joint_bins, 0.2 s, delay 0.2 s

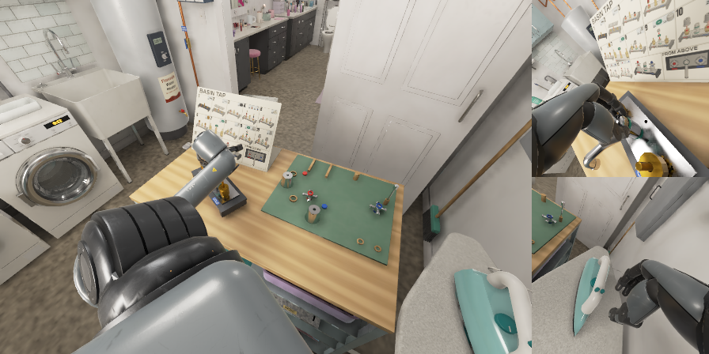R joints 12 46 -12 130 37 -87 30, 527 -238 1109, 0 0 -100, 98 18 0, 34, tips 17 21 123, 26 72 125, 6 72 125, -15 72 121. L joints -29 32 29 116 8 -84 64, 285 648 1002, 0 3 -100, -15 -99 -3, 21, tips 17 -31 123, 25 -66 125, 6 -71 124, -13 -40 64. Torso joints 789. Base. Head 54 45. Camera 99 66 1546, 42 57 -71, 81 -59 0

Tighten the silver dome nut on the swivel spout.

128 128 128 128 128 128 128 92 128 128 128 128 128 128 128 128 128 128 128 128 118 129 132 131 142 147 106 13 128 124 126 128 130 127 128 130 127 128 128 126 128 128 128 128 128 128
